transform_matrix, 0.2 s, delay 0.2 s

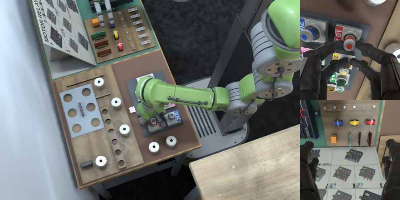R 415 -330 208, 0 0 -100, 0 100 0, 126, tips 18 -74 147, 18 74 147, -18 74 147, -18 -74 147. L 366 103 63, 0 0 -100, 99 17 0, 17, tips 19 16 146, 18 -17 147, -18 -10 144, -18 7 144. Base. Camera 513 488 1261, -13 -35 -93, -94 33 1
right matrix: -1.000 0.000 0.003 0.415 0.000 1.000 -0.003 -0.330 -0.003 -0.003 -1.000 0.208; gripper: 0.126; thumb: 0.018 -0.074 0.147; index: 0.018 0.074 0.147; middle: -0.018 0.074 0.147; ring: -0.018 -0.074 0.147
left matrix: -0.170 0.985 -0.003 0.366 0.985 0.170 0.003 0.103 0.004 -0.002 -1.000 0.063; gripper: 0.017; thumb: 0.019 0.016 0.146; index: 0.018 -0.017 0.147; middle: -0.018 -0.010 0.144; ring: -0.018 0.007 0.144
base: 0.000 0.000 0.000

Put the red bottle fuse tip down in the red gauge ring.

left matrix: -0.178 0.984 0.004 0.366 0.984 0.178 0.001 0.103 0.001 0.005 -1.000 0.059; gripper: 0.002; thumb: 0.019 0.009 0.144; index: 0.018 -0.007 0.144; middle: -0.018 -0.009 0.144; ring: -0.018 0.006 0.144
